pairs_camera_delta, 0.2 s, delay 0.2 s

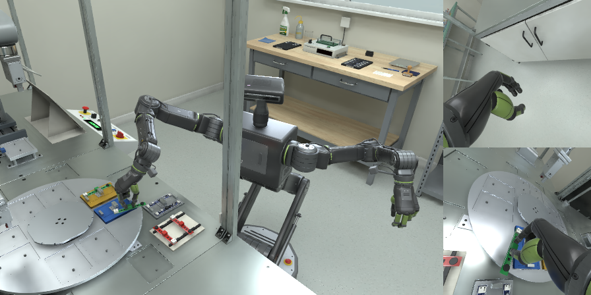R -349 216 1338, 2 87 48, -91 22 -36, 3, tips 15 34 124, 16 59 125, 7 45 63, -10 42 56, -22 41 51. L 628 258 1283, 10 73 68, 6 -69 72, 25, tips 15 -27 124, 24 -67 125, 7 -67 126, -10 -40 66, -21 -39 59. Base. Camera 939, 2 -86 -52

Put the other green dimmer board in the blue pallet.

R: position x=-37 y=-10 z=+11 rotation rx=-1.2 ry=-12.4 rz=-7.6 grip=-3 thumb thumb_x=+2 thumb_y=+20 thumb_z=-7 index index_x=+3 index_y=-19 index_z=-7 middle middle_x=+0 middle_y=-1 middle_z=+1 ring ring_x=+0 ring_y=+0 ring_z=+0 little little_x=+1 little_y=+0 little_z=+0 | L: position x=+0 y=+0 z=+0 rotation rx=+0.0 ry=+0.1 rz=-0.1 grip=+1 thumb thumb_x=+0 thumb_y=+0 thumb_z=+0 index index_x=+0 index_y=-1 index_z=-1 ring ring_x=+0 ring_y=+0 ring_z=+0 little little_x=+0 little_y=+0 little_z=+0
